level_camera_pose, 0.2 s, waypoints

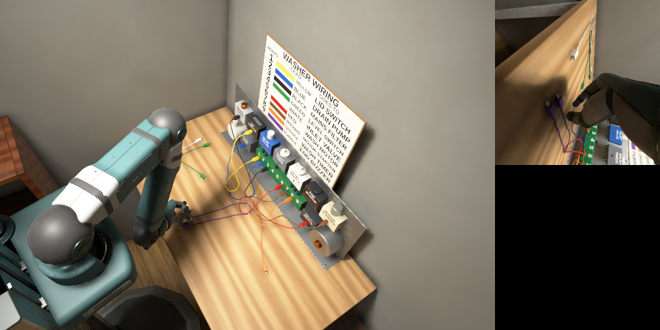R -139 1095 576, 71 67 21, -28 0 96, 5, tips 15 33 124, 16 62 125, 6 44 74. Base. Camera 1134, 6 80 59, 100 -7 0
R465774394571567521472500596005t500500500i500500500m500500500 B500500500

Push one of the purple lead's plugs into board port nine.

R465778394571567521472500596008t500497501i500502501
